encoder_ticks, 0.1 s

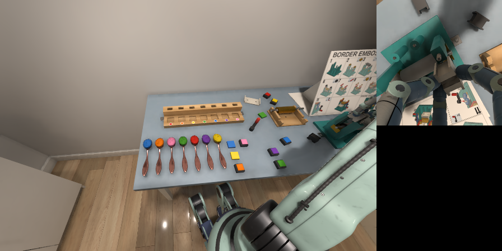R joints 79 32 60 13 85 -95, 155 -568 152, 0 -1 -100, 97 25 0, 14, tips 0 -6 146, 28 16 146, -6 4 147. Torso joints 72. Base. Camera 77 185 507, 57 -20 -80, -34 -94 0
2949,2410,2732,2196,3016,972,14,0,-6,146,28,16,146,-6,4,147,72,0,0,2048

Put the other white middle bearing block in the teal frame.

2948,2409,2737,2196,3012,972,0,0,0,143,21,12,144,3,-1,142,72,0,0,2048
